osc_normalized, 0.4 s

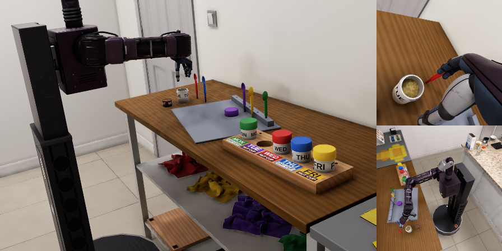R 535 148 129, -1 -1 -100, 86 52 -1, 72, tips 13 -3 104, 20 82 105, 5 82 105, -9 34 55, -18 33 50. Base. Camera -276 -1503 549, 42 84 -34, 88 -47 -9

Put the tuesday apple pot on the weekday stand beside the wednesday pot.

[0.018, 0.130, -0.218, 0.003, -0.005, 0.013, -0.79, 0.000, 0.000, 0.000, 0.000, 0.000, 0.000, 0.000, 0.000, 0.000, 0.000, 0.000, 0.000, 0.000, 0.000, 0.000, 0.000, 0.000, 0.000]
